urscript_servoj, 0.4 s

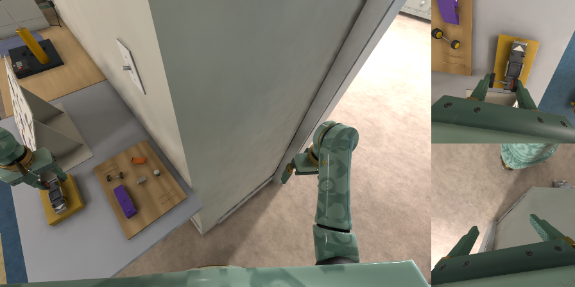R joints 11 -1 11 108 114 152 104, 382 -296 90, 0 0 -100, 0 100 0, 110. L joints 41 68 -57 81 98 -82 67, 413 499 92, 1 0 -100, -54 84 0, 51. Torso joints 393. Base. Camera 121 -3 660, 59 -3 -81, -5 -100 0
servoj([0.1966, -0.0218, 0.1945, 1.8860, 1.9859, 2.6533, 1.8229]) # right
rq_move(0) # right
servoj([0.7105, 1.1842, -0.9983, 1.4207, 1.7018, -1.4257, 1.1628]) # left
rq_move(136) # left
set_torso([0.393])
set_base([0.000, 0.000, 0.0000])

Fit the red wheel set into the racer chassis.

servoj([0.7060, 1.1529, -0.9828, 1.2665, 1.7121, -1.3960, 1.0692]) # left
rq_move(162) # left
set_base([0.000, 0.000, -0.0004])
